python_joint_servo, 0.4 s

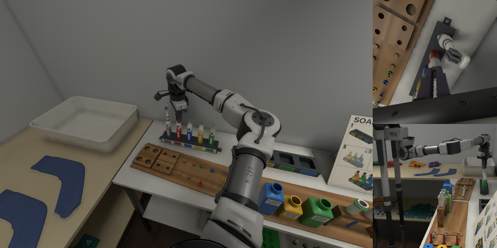R joints 23 96 -87 78 -85 94 -67, 820 164 958, 1 -1 -100, 85 52 1, 7. Torso joints 627. Base. Camera 253 16 1427, 75 15 -65, 19 -98 0
arm.servo_j([0.405, 1.683, -1.513, 1.357, -1.487, 1.647, -1.161])
arm.gripper.move(0.007)
torso.move(0.627)
base.move(0.000, 0.000, 0.000)

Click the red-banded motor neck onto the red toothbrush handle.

arm.servo_j([0.404, 1.660, -1.534, 1.360, -1.505, 1.623, -1.161])
arm.gripper.move(0.000)
